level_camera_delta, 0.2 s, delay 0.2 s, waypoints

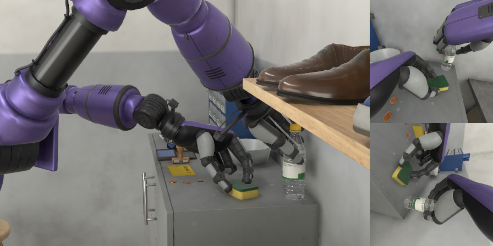R 299 414 1564, 70 71 12, -17 0 99, 54, tips 27 43 217, 36 124 220, 7 123 219, -22 118 213, -48 122 191. L 148 512 1620, 40 76 -51, -84 7 -54, 41, tips 28 -45 219, 42 -110 219, 11 -114 220, -17 -71 114, -37 -69 103. Camera 1350, 0 20 98, 100 1 0

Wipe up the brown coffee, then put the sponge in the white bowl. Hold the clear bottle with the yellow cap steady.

R500500499500501500486t501516497i500487497m500495499r500501500l500500500 L478493497500501501484t498495498i500500501m500504499r500500500l500500500
